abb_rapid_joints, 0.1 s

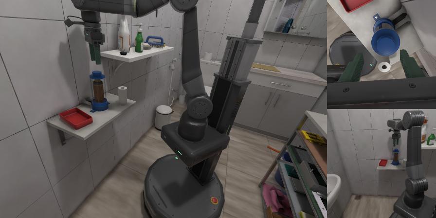R joints 34 26 65 0 90 142, 436 -337 259, 0 0 -100, 6 -100 0, 64. Torso joints 305. Base. Camera 593 442 443, -52 -70 -49, -83 55 11
MoveAbsJ [34.5,25.6,64.6,0.2,89.9,141.9], vmax, fine, tool0;
g_MoveTo 64.2;
Set_torso [304.8];
Set_base [0.0,0.0,0.0];

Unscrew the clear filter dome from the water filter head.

MoveAbsJ [35.2,26.5,67.3,0.2,86.4,148.7], vmax, fine, tool0;
